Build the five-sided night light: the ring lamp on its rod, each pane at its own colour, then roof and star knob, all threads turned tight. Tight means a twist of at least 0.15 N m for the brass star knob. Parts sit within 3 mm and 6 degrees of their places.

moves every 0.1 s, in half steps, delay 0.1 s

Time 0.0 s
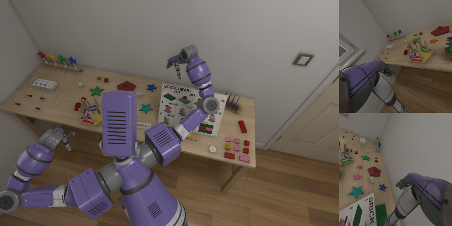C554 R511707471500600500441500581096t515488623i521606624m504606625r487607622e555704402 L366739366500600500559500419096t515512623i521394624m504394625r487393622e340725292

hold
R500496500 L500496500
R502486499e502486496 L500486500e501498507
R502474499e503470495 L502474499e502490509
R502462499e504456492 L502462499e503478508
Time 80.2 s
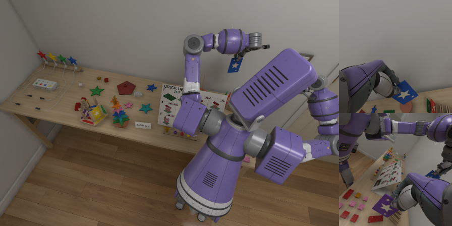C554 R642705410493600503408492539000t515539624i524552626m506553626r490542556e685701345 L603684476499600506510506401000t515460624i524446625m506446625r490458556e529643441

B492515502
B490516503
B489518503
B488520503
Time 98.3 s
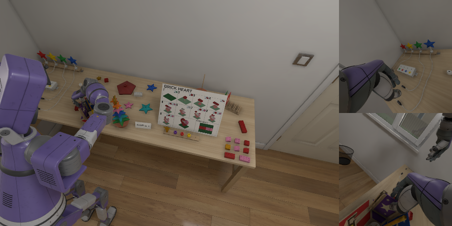C554 R355764449492600499400492501013t515533625i524561626m507560626r490541563e419707390 L295730470495600505570507429012t515467624i523440625m507439625r490460566e258672401

R500494500r500500502
R500466500
R501432502
R501406502
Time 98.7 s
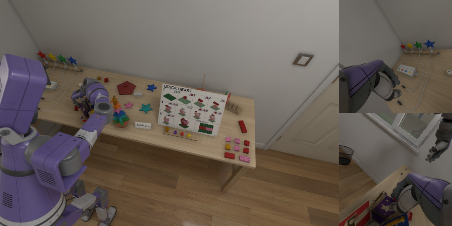C554 R355761449492600499400492501012t515533625i523560626m507560626r490540566e420706390 L295730470495600505570507429012t515467624i523440625m507439625r490460566e258672401

R503398500498502501500
R511394504498508501500e528442506
R521394511500516500500
R532400518500526500500
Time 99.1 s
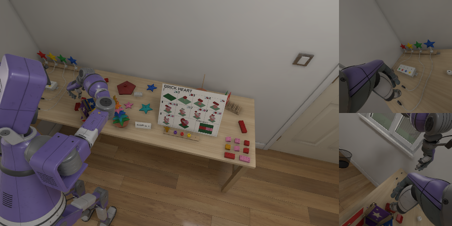C554 R356740450491600500400491504012t515533625i523560626m507560626r490540566e425696392 L295730470495600505570507429012t515467624i523440625m507439625r490460566e258672401

R538402523500532500500
R541410524500534500500
R540416522500532500500e531444491
R531438517500526500500
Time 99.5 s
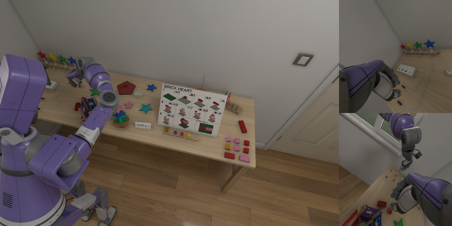C554 R363720454492600502404491525012t515533625i523560626m507560626r490540566e432685390 L295730470495600505570507429012t515467624i523440625m507439625r490460566e258672401

R523456513500518500500
R512476509500510500500
R505490503
hold
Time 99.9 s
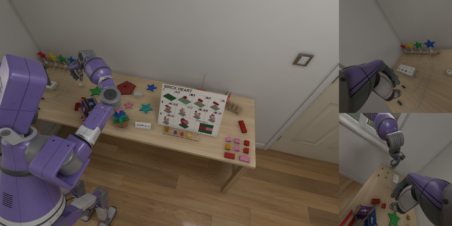C554 R368710457492600503408491538012t515533625i523560626m507560626r490540566e436678389 L295730470495600505570507429012t515467624i523440625m507439625r490460566e258672401

hold
R500500500
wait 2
B501499500
B501497500
B502495499
